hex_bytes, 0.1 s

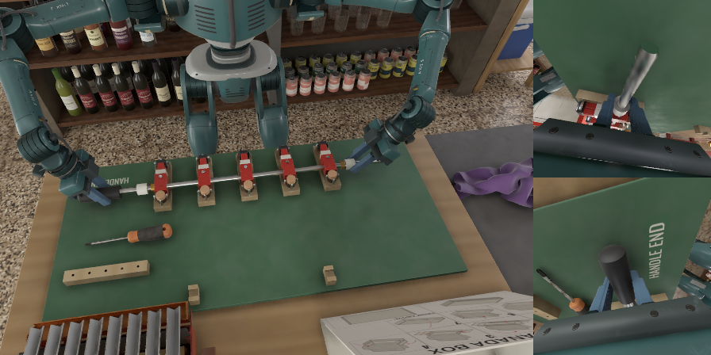R -406 794 567, 36 93 6, -16 0 99, 31. L 234 790 667, -60 80 -9, 15 0 -99, 25. Base. Camera 1655, 0 79 62, 100 0 0

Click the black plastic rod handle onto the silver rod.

81880C7F7800800800FEF7E1801817800800800FFF800800800
